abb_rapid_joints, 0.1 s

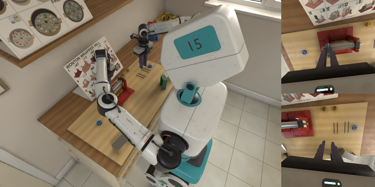R joints -39 136 42 97 -57 80 -133, 460 -294 1049, 0 0 -100, -22 -98 0, 26. L joints 101 -6 -92 44 -80 96 -130, 557 -24 1009, -1 0 -100, 0 -100 0, 13. Torso joints 353. Base. Camera 32 453 1773, 33 -55 -77, -86 -52 0
T_ROB_R: MoveAbsJ [-38.7,135.6,41.7,97.0,-56.6,80.3,-132.9], vmax, fine, tool0;
T_ROB_R: g_MoveTo 26.3;
T_ROB_L: MoveAbsJ [100.9,-5.8,-92.0,43.7,-80.2,96.1,-130.4], vmax, fine, tool0;
T_ROB_L: g_MoveTo 13.0;
Set_torso [352.8];
Set_base [0.0,0.0,0.0];

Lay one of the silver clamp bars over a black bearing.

T_ROB_L: MoveAbsJ [100.3,-5.4,-92.2,44.4,-80.4,95.5,-130.1], vmax, fine, tool0;
T_ROB_L: g_MoveTo 7.4;
